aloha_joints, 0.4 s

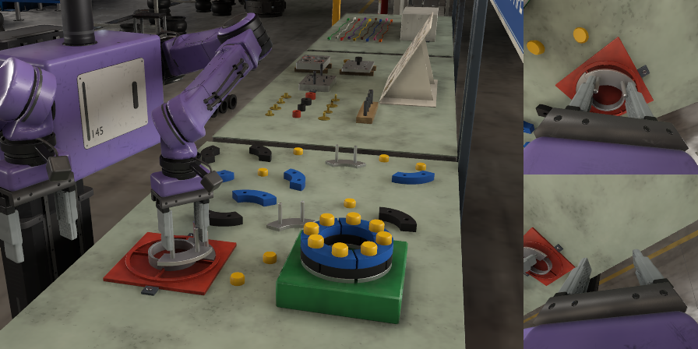R joints 118 99 83 124 44 141 -18, 350 -421 181, 0 0 -100, -16 -99 0, 76. L joints 109 -10 73 80 87 88 28, 398 -153 78, 0 0 -100, -52 -86 0, 55. Torso joints 721. Base. Camera 1011 -991 595, -45 82 -36, 88 48 0
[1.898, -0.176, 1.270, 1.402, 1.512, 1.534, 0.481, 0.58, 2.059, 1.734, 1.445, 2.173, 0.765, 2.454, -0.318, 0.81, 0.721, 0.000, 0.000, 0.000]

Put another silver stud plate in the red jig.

[1.882, -0.182, 1.262, 1.399, 1.505, 1.521, 0.498, 0.47, 2.059, 1.735, 1.445, 2.174, 0.764, 2.454, -0.318, 0.81, 0.721, 0.000, 0.000, 0.000]
